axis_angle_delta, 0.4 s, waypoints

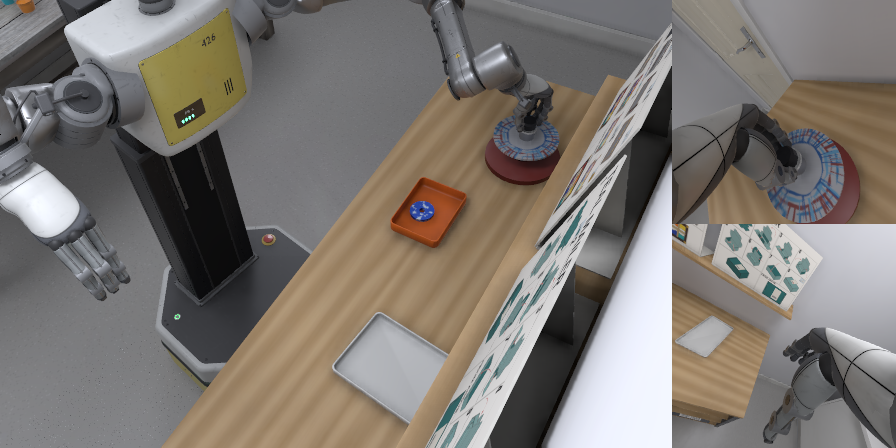R 443 -409 496, 0 0 -100, 100 0 0, 104, tips 9 -10 133, 25 112 135, 7 113 135, -11 113 131. L 578 539 123, 0 1 -100, -27 -96 -1, 30, tips 15 -28 135, 25 -74 136, 7 -75 136, -11 -72 132. Base. Camera 1070 -522 1187, -46 41 -78, 73 68 -7

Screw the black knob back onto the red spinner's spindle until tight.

right position: 0.0 0.0 0.0; rotation: -0.30 -0.92 -0.25 0.1
left position: -0.2 0.1 -0.1; rotation: -0.01 0.01 -1.00 40.4; gripper: 1.2; thumb: 0.4 -3.5 -1.5; index: -0.2 2.1 -0.8; middle: -0.1 1.2 -0.5; ring: 0.0 0.5 0.0
base: 0.0 0.0 0.0
